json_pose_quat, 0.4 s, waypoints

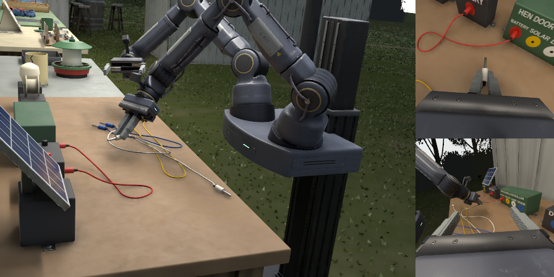R 489 -316 188, 36 93 -7, 93 -36 -9, 110. L 562 16 73, 60 36 -71, 51 -86 -1, 13. Base. Camera 858 1315 502, -38 -87 -30, -92 37 9
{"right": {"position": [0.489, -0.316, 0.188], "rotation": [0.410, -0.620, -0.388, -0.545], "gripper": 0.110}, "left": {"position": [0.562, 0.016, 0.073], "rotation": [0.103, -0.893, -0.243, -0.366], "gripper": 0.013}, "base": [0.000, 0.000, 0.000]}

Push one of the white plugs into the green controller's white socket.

{"right": {"rotation": [0.410, -0.619, -0.389, -0.545]}, "left": {"position": [0.627, -0.089, 0.068], "rotation": [0.007, -0.924, -0.020, -0.382], "gripper": 0.000}}
